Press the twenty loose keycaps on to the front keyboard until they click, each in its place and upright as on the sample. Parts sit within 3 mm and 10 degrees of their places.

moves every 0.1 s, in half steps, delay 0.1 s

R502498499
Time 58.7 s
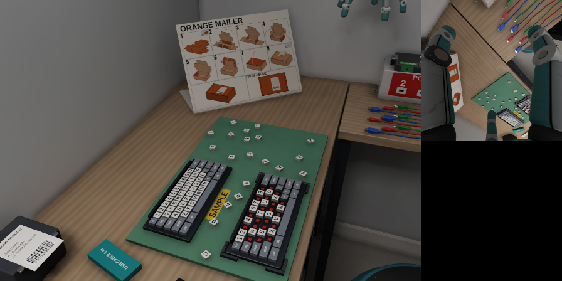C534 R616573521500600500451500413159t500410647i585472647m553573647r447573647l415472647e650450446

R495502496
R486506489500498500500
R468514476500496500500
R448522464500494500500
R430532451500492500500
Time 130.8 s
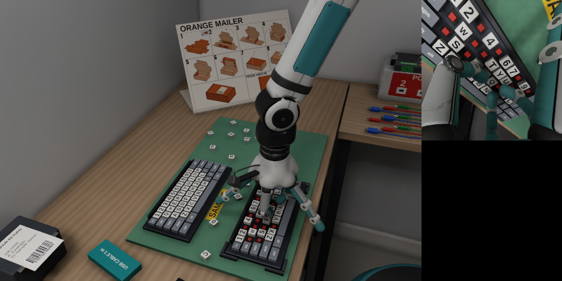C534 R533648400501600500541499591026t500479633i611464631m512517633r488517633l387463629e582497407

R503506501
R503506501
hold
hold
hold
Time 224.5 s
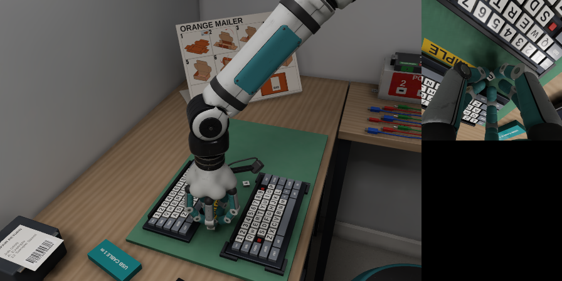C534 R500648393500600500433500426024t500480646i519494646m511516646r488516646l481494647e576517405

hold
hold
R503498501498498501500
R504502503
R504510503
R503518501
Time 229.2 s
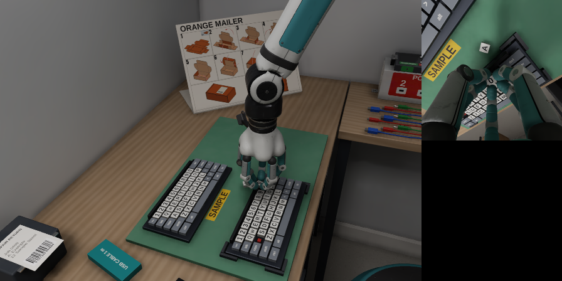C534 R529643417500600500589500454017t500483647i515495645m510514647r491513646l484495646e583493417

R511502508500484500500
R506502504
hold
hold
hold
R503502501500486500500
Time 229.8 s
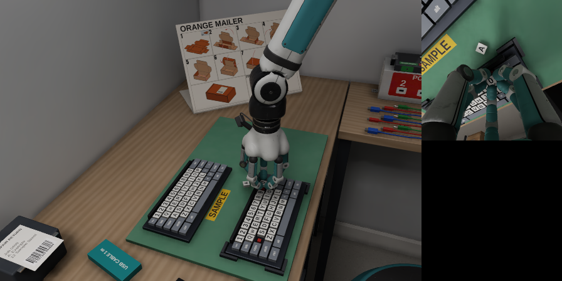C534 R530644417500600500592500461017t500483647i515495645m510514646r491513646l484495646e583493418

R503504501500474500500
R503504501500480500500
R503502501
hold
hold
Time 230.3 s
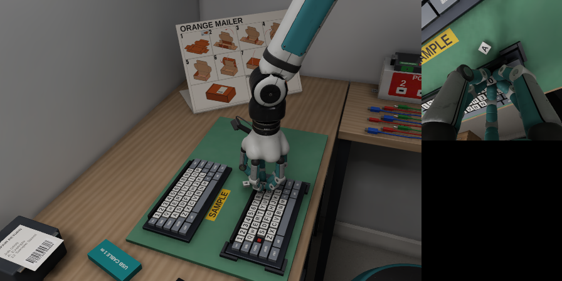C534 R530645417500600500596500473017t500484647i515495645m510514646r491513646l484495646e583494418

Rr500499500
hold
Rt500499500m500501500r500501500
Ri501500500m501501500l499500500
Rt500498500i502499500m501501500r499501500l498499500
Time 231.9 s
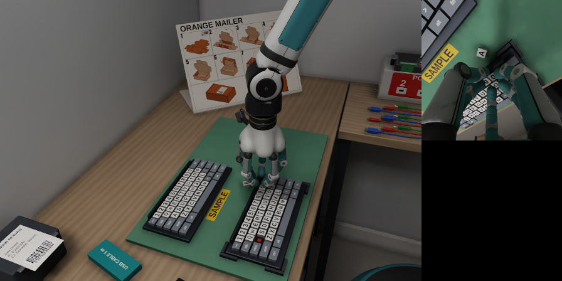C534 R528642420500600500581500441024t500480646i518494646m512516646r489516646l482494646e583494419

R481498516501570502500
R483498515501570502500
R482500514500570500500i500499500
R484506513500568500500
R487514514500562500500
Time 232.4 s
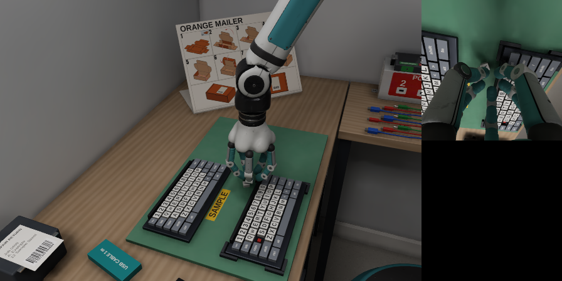C534 R522643423500600500529500404024t500480646i518494646m512516646r489516646l482494646e581497421

R490518512500546500500
R495518507500532500500
R497514504501516502500
R501510502501506502500
hold
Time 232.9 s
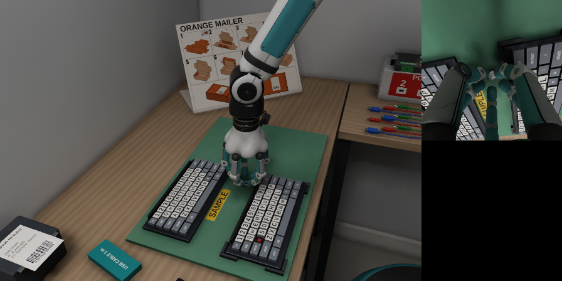C534 R520648425500600500502500400024t500480646i518494646m512516646r489516646l482494646e580502422

hold
Rr500501501l499500501
Rm501501501
Rt500498500i502500500m502503501r499502500l498499500
R501498502500498500500
R497496504500496500500i502500500m503503501r499501500
R496496505500496500500m503503501
R496496505500496500500m501502500
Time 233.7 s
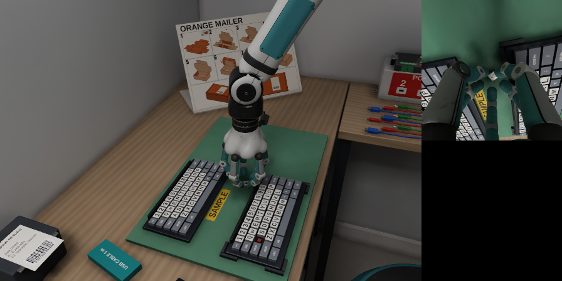C534 R519647426500600500504500400029t500478646i520493646m514518647r488518647l480493646e579502423

R499504503m499500500
R501512502m499499500
R503510501
R503504501
R497504504
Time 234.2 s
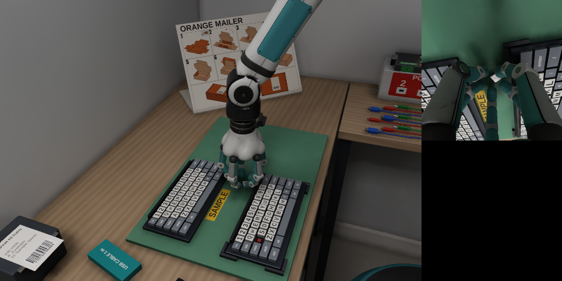C534 R519649426500600500505500400027t500478646i521493646m512517646r487518647l479493646e579504423

R491502505
R488502504
R487498505
Rm501500500
hold
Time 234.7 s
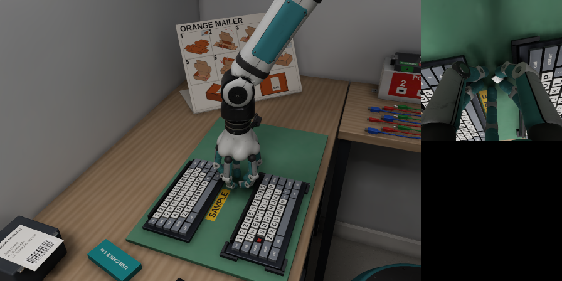C534 R516650427500600500505500400028t500478646i521493646m513518647r487518647l479493646e578506423

R504492500m501500500
R508484498i500499500
R510486497500498500500
R510494497500494500500m499500500
R508498498500492500500
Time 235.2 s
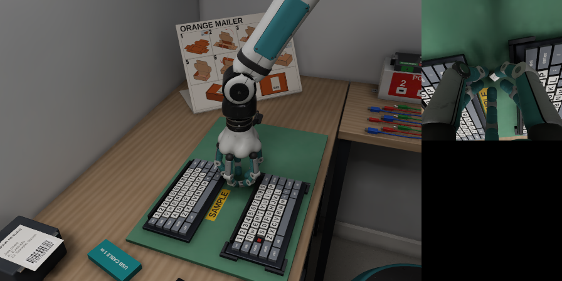C534 R517648426500600500507500400028t500478646i521493646m513518647r487518647l479493646e579504423

R508498498500494500500
Ri500501500
hold
hold
R506498499498488501500
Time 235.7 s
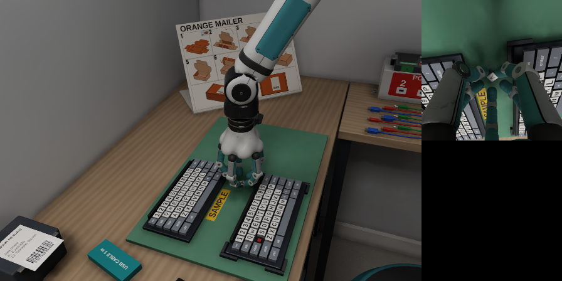C534 R518648426500600500511500401028t500478646i521493646m513518647r487518647l479493646e579503423

R507502496498480501500
R505510497500486500500
R503518501
R503514501
Rm502502501
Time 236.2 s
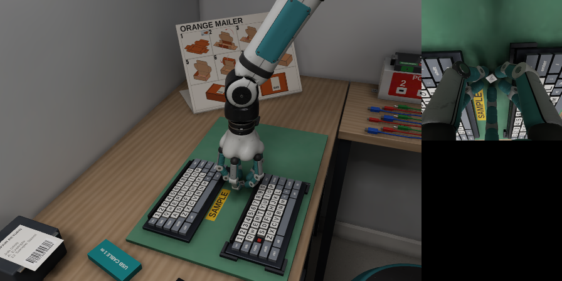C534 R518650426501600499520499402025t500478646i521494646m509514645r487518647l479493646e578505423

Rm505504502
R507502501501500502500m506505503
Rm507506503
Rm508506503
Rt500501500i499500500m505503503r501498500l501501500
Rt500505500i496501500m501499502r503496500l504502500
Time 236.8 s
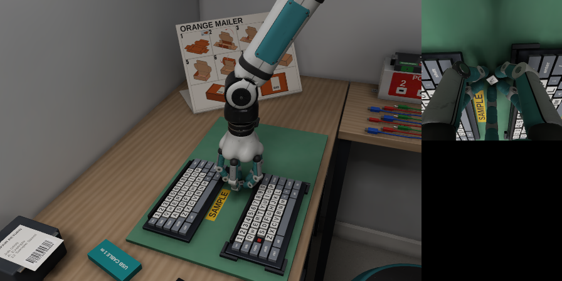C534 R518650426500600499519499402024t500479646i520494646m509515645r488517647l480493646e578505423

Rm501498502r503496500
R506502499t500505500i495501500m500498501r503496500l504501500
Rt500501500i499500500m501499500r502498499l501500500
Rt500501500i499501500m500499500r502498499l501500500
Rt500501499i499501499l501500499
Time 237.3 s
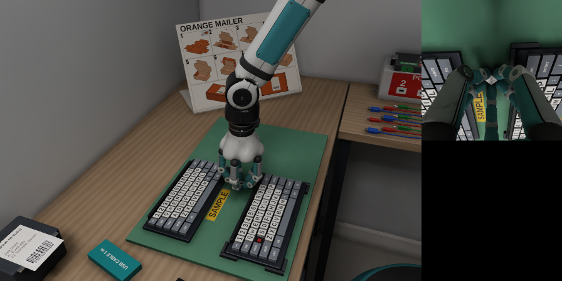C534 R518650425500600500520500402017t500483647i516495647m508512646r490514647l483495646e578505423

hold
Rm500499500
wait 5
R505500502
R505490502
R505480502m500499499
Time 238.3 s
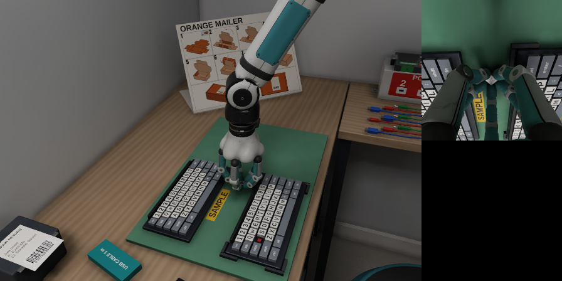C534 R518650425500600500520500402016t500483646i516495646m508512646r490513647l484495645e578505423

R504466498
R504460491500504500500
R505464470500512500500
R507478449500518500500
R509488421500528500500
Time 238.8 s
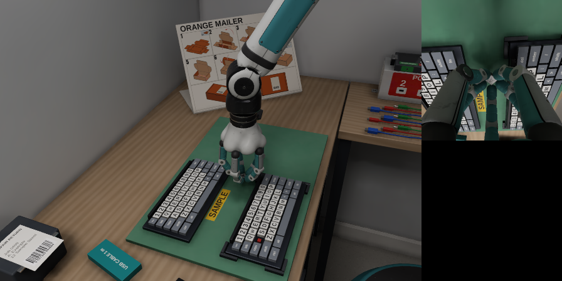C534 R519642419500600500512500401016t500483646i516495646m508512646r490513647l484495645e581498419

R513496399500536500500
R516498386500540500500
R515498384500542500500
R513500390500540500500
R512504401500536500500
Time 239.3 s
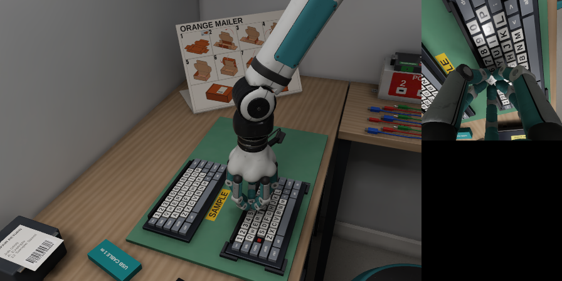C534 R522642393500600500479500402016t500483646i516495646m508512646r490513647l484495645e582498402

R513504424498528501500
R510504450498520501500
R505502475
R503502492500504500500
hold
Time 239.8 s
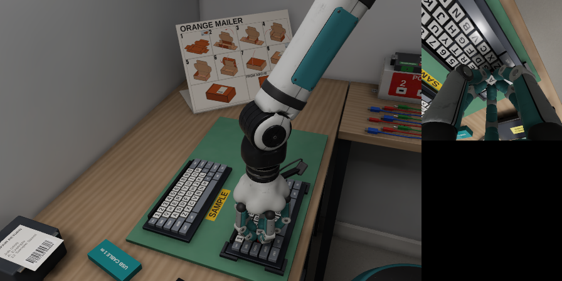C534 R523644377500600500461500408016t500483646i516495646m508512646r490513647l484495645e583500395

hold
hold
R503502501498522501500
R501508502500542500500
R502508504500532500500
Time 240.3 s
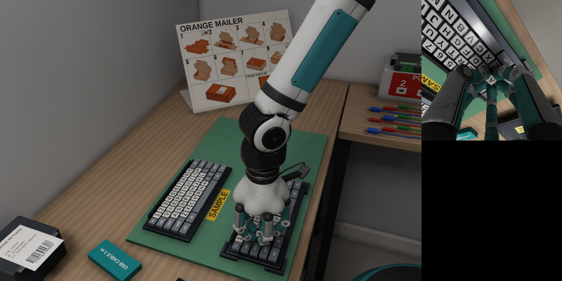C534 R523645377500600500444500417016t500483646i516495646m508512646r490513647l484495645e583501395

R503504501
hold
R503500501500500500500
hold
hold
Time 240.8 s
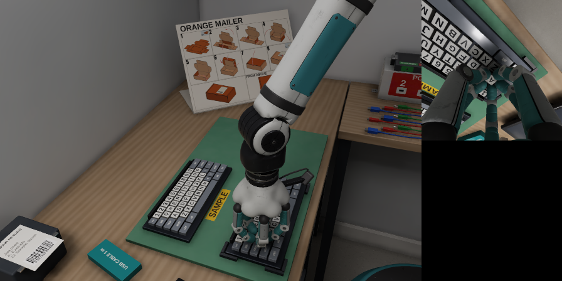C534 R523646377500600500443500418016t500483646i516495646m508512646r491513646l484495645e583502395

R503498501t500501500m500499500r500499500
hold
Rt500499500m500501500r500501500
Ri501500500m500501500r499501500l499500500
Rt500499500i502499500m501501500l498499500
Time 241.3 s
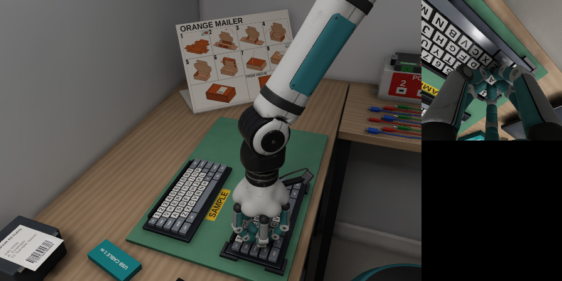C534 R523646378500600500443500418017t500482647i516495646m509512646r490514646l484495645e583502395

Rt500499500m501502500r499502500
Rt500497500i504499500m502503500r497504500l496499500
Ri502499500l498499500
Rl499500500
Rm501501500
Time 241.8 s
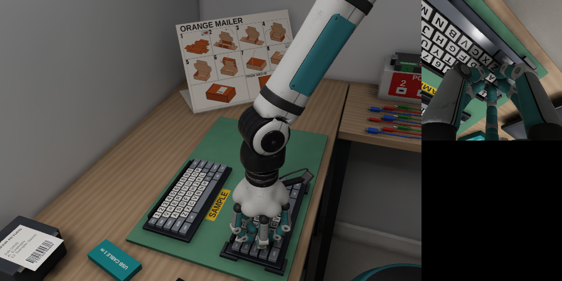C534 R523646378500600500443500418025t500479647i519494646m511515646r488517646l481494645e583502395

R503494501
R503482501
R502468504500504500500i501500500m501501500
R497456511504516498500t500499500m502502501l499500501
R490450523510530493500i502500501
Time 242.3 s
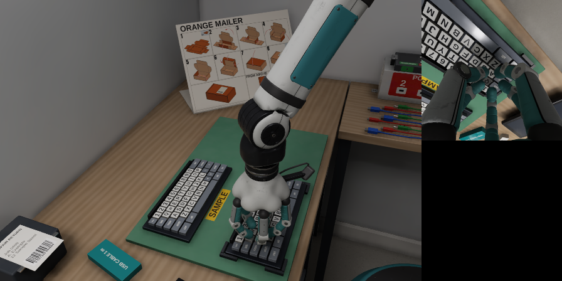C534 R522639379501600502436502423027t500479647i520494646m512517646r488517646l480494646e584498396

R479462538514548484500l499500501
R470480551519564477500i501499501
R467492555519570472500l499500500
R472496550517564471500
R482498536510546477500
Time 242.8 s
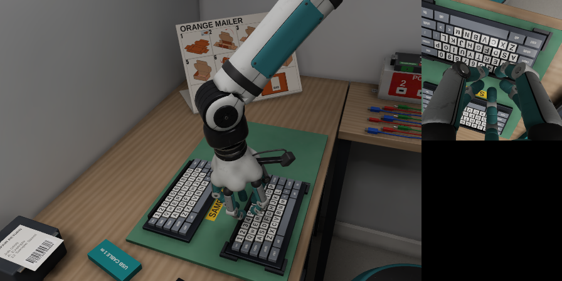C534 R515635392528596509409529470028t500478647i521493647m513518647r487517646l479494646e578510401

R491500522506528486500
R498498510502514495500
hold
R503498501500500500500
R503498501
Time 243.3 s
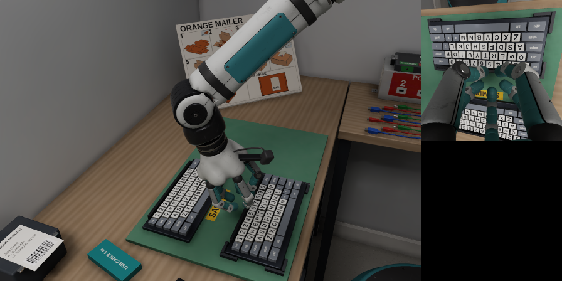C534 R514635394533594508408534479028t500478647i521493647m513518647r487517646l479493646e576517403

hold
hold
Rt500508500i501501502m500501502r500501502l499501502
Rt500524496i503501505m501502505r499503506l496502506
Rt500535491i501503506m501502507r501502507l497504507
Rt500534487i501503505m502503506r498507507l499505505
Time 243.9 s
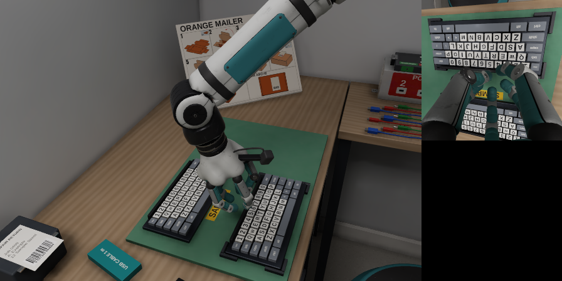C534 R514635394533594508408534479023t500507642i524494653m515521654r486521653l474496653e576517403

Rt500525487i505501504m499499502r502501503l499503503
Ri500502501m497496500r502499501l504503500
Rt500503498i497502500m498498500l500500501
Rt500496503i494502496m498498497r502496497l502500497
Rt500490507i493500485m498497486r502494485l504498486
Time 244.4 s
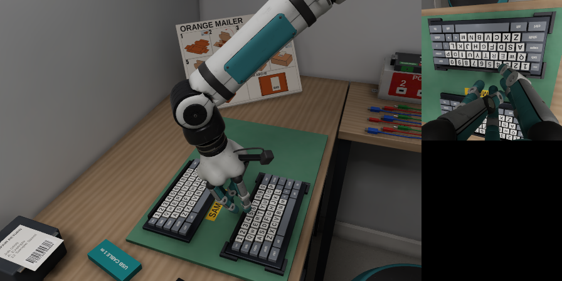C534 R514635394533594508408534479027t500521634i521498653m512517653r489519653l477499653e576517403

Rt500482511i499496467m499498468r499498467l503496468
Rt500484510i504495460m505506461r496502460l495493460
Rt500488508i509495473m504508469r496506471l491494470
Ri508496486m502507483r498506486
Rt500493503m503504497r498504494l496498495
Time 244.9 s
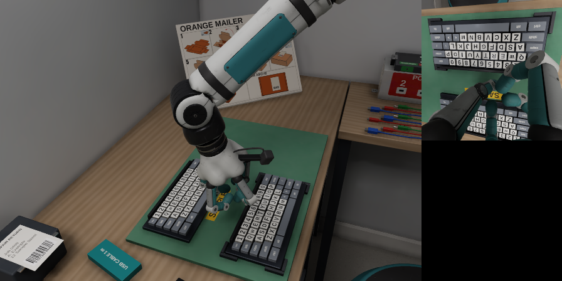C534 R514635394533594508408534479021t500506643i523493611m515520610r485519612l476493610e576517403

Ri503499497m501502498r499503497
R504498503t500495503r499501497
R511502512m500500498
R520508526
R535518551
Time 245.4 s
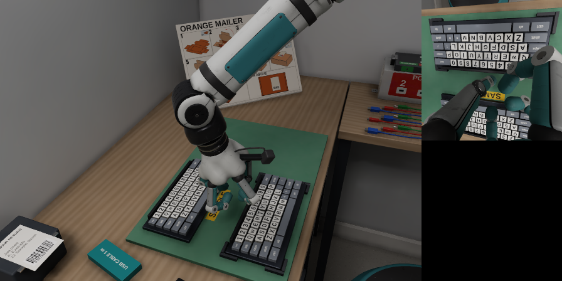C534 R516636396533594508408534479020t500500647i526492608m516522608r484521608l474492609e576516405

R548526572
R555530582
R554528578
R542522559
R525516536
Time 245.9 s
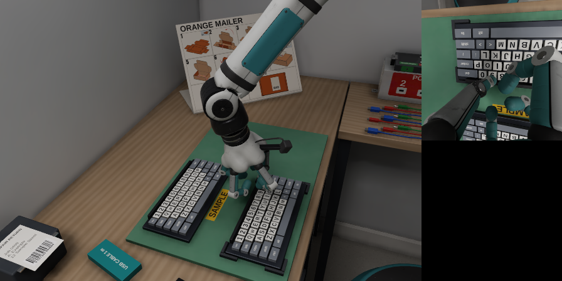C534 R529644416533594508408534479020t500500647i526492608m516522608r484521608l474492609e577510414

R513522516
R507528505
R503520501
R504516503
R504502503
